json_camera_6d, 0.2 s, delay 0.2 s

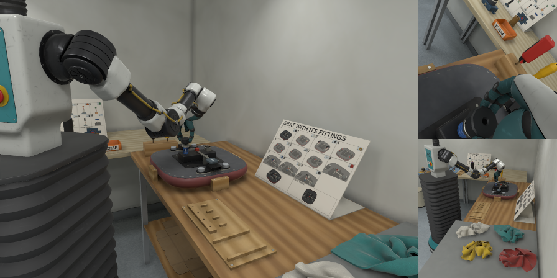R -109 -2 1246, -2 97 26, -82 -16 55, 38, tips 15 20 124, 24 73 125, 6 72 125, -10 43 56, -22 42 51. Base. Camera 473, 2 -97 -26
{"arm": {"position": [-0.109, -0.002, 1.246], "rotation": [-0.569, 0.201, -0.797, -0.822, -0.161, 0.546], "gripper": 0.038, "thumb": [0.015, 0.020, 0.124], "index": [0.024, 0.073, 0.125], "middle": [0.006, 0.072, 0.125], "ring": [-0.010, 0.043, 0.056], "little": [-0.022, 0.042, 0.051]}, "base": [0.000, 0.000, 0.000]}

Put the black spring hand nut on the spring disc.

{"arm": {"position": [-0.109, -0.001, 1.246], "rotation": [-0.928, 0.076, -0.365, -0.372, -0.245, 0.895], "gripper": 0.023, "thumb": [0.018, 0.048, 0.116], "index": [0.022, 0.059, 0.122], "middle": [0.006, 0.059, 0.121], "ring": [-0.010, 0.043, 0.056], "little": [-0.022, 0.042, 0.050]}, "base": [0.000, 0.000, 0.000]}
